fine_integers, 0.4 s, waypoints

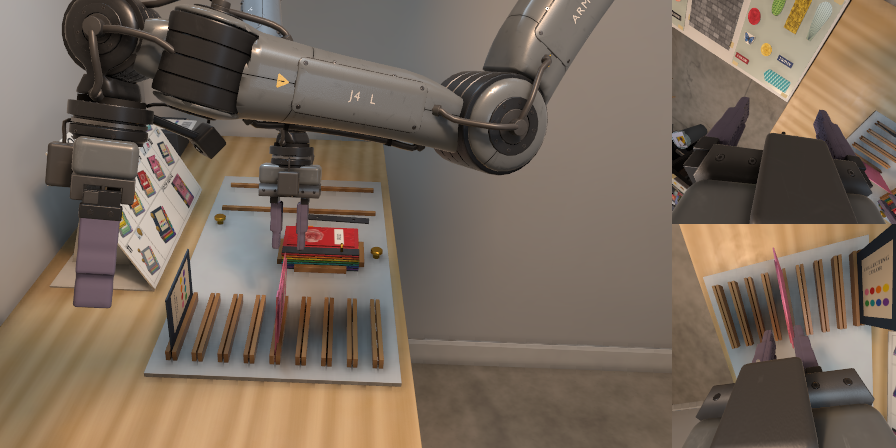R 326 -47 977, 15 30 -94, 88 -47 0, 29. L 635 266 1177, 25 28 -93, -12 -94 -31, 94. Base. Camera 657 779 1496, -39 -78 -48, -90 43 4
32640,-4670,97711,-25080,-15108,-4343,2872,63500,26615,117714,-28117,2212,-3316,9400,0,0,0

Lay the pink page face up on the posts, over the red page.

33011,-4098,97491,-24849,-15403,-4340,2872,63485,26649,117687,-28129,2215,-3317,9400,-1,22,-2
